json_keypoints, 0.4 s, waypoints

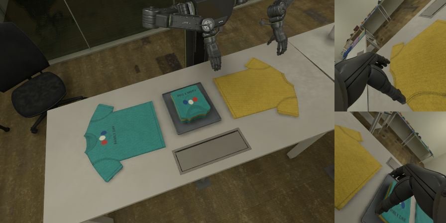R 487 -180 221, 0 0 -100, 100 0 0, 81, tips 13 -10 103, 18 89 104, 3 90 105, -11 90 102, -24 88 86. L 508 190 197, 0 0 -100, -100 0 0, 81, tips 13 10 103, 18 -89 104, 3 -90 105, -11 -90 102, -24 -88 86. Base. Camera 1191 -637 997, -54 11 -83, 34 94 -10
{"right": {"points": [487.2, -179.2, 340.7, 436.5, -179.7, 220.8, 537.1, -179.7, 220.5], "thumb": [12.5, -10.3, 103.3], "index": [17.8, 89.0, 104.3], "middle": [3.3, 89.6, 105.3], "ring": [-10.6, 89.9, 102.2], "little": [-23.7, 87.8, 85.8]}, "left": {"points": [508.5, 190.8, 316.6, 457.8, 190.4, 196.8, 558.4, 190.4, 196.4], "thumb": [12.7, 10.4, 103.3], "index": [17.7, -89.1, 104.2], "middle": [3.4, -89.6, 105.2], "ring": [-10.5, -90.1, 102.1], "little": [-23.7, -87.9, 85.7]}, "base": [0.0, 0.0, 0.000]}

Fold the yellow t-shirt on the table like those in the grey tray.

{"right": {"points": [486.5, -180.7, 340.6, 436.0, -180.7, 220.7, 536.6, -180.7, 220.5]}, "left": {"points": [507.8, 189.4, 317.0, 457.3, 189.3, 197.1, 557.9, 189.3, 197.0]}, "base": [13.5, 42.6, -0.027]}
